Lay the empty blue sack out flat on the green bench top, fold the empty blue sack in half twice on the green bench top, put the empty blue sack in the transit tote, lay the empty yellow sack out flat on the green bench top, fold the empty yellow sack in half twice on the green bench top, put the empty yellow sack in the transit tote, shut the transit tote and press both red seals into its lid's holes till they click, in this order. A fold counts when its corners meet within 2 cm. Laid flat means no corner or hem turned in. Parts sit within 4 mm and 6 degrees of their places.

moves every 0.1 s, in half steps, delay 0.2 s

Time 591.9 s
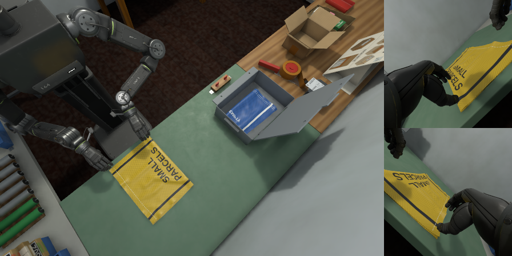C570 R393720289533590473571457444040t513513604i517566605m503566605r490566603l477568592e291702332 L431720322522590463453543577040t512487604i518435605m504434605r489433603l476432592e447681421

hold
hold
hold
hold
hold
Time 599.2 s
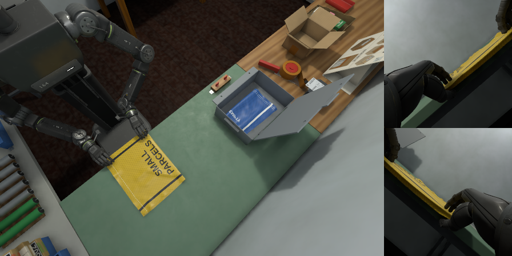C570 R389740294557568455553427457026t513522604i518561605m503561605r490557602l477557592e284700343 L426740327538568438464573559022t513475604i518441606m504440605r489444603l477443592e431691427

Rt500503499i500498499m500499499r500497500l500497500 Lt501489497i499507498m500503499
Rt501509498i500496499m500498499r500496500 Lt501489497
Rt501512497i500495499m500497499
Lt500498499r500502499
Ri500496499l500499500 Lt500502501l500501500
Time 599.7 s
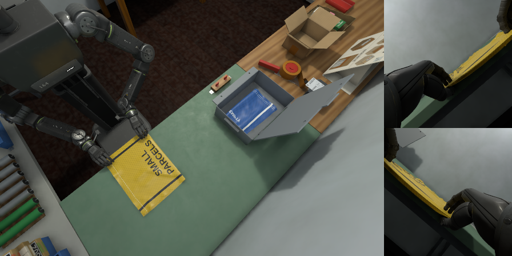C570 R389739293557569455554428457016t513527604i518555605m503556605r490554602l477554592e285700344 L427739326537569438464572559009t514467602i517446605m504445605r489447603l477447592e432691427

Rt499500500r500497500l500498500 Lt499504502i500503500
Rt499498501i500498500 Lt499504502i500502500
Rt499496501m500499500 Lt499504501r501502500l500501500
Rt500495501i500499500l500499500 Lr501503500
R497502500497500497500t500501500i500496499m500498500r500497499 L501500501497500497500t500497499i500504499m500502500l500501500
R497500500494500492500t501504499 L500498503491500494500t501494498i500506499
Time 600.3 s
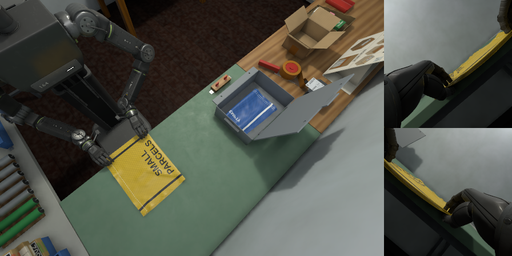C570 R389739293557569455554428457008t513533602i518553605m503554604r490552603l477552592e285700344 L427739326537569438464572559011t513469603i517446605m504445605r489448602l477449592e432691427

R496498501490500487500 L499498504486500492500t501493498
R496496504488500483500t500504499i499496499m500498500l500499500 L496496504483500489500m500501500
R496496504487500482500r500498500 L496496504481500488500i500504499m500501500r500502500l500501500
R496496504487500482500r500498500 L496496504481500488500i500504499
R496496504486500483500i500497500m500499500r500498500l500499500 L496496504481500488500m500501500
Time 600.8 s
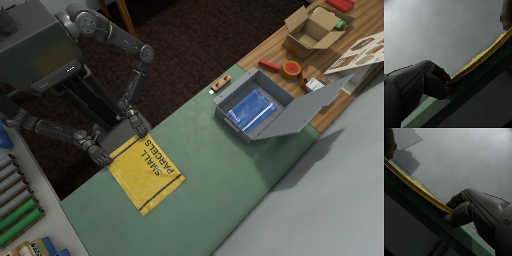C570 R389738293561563452549422461002t514536602i518551604m503552604r490550602l477551592e283700339 L427738326540563434467578554003t514464602i518449605m504447605r490451602l477449592e431692427

R496496504486500483500t500502500 L496498504480500489500t500498500m500501500l500501500
R496498504488500486500m500499500l500499500 L496498504484500490500
R497498503493500490500i500497499m500498500r500499500l500498500 Li500503499m500501500r500501500
Rt500503499i500496499r500498500 Lt500498499m500502500l500501500
R499498501 Li499504499r500502500
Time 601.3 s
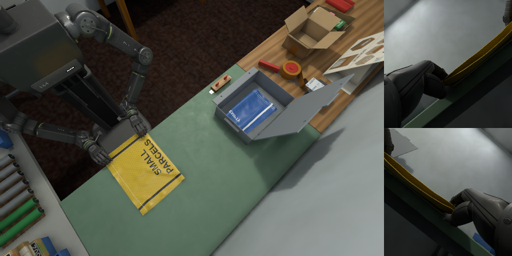C570 R389737294567551446540414468000t514537602i517550605m503550605r490548602l477549592e284700333 L426737327545551427473586544001t514463602i518451605m504449605r490452602l477451592e429693426

Rm500499500l500499500 Lt500497499
Rt500504499r500499500 Ll500501500
Rl500499500 Li500504499
Ri500496499m500499500
Ri500495498m500498499r500499500l500499500
hold
R497500500l500499500 Lm500501500
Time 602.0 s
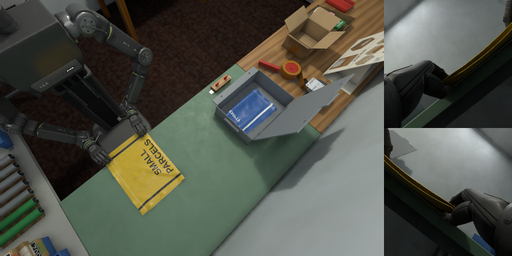C570 R388737294568550446539413469000t514537602i518550605m503549605r490545602l477547592e284700332 L426737327545550426474586543000t514463602i517451605m504450605r490454602l476452592e429694425

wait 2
Lt500496499r500501500l500501500
hold
Li500505499
hold
Lm500501499
Re499496466 Lt500495498r500501500l500501500
Re500490436 Li499505498
Re505484411 Lm500501500
R499500499e512480404
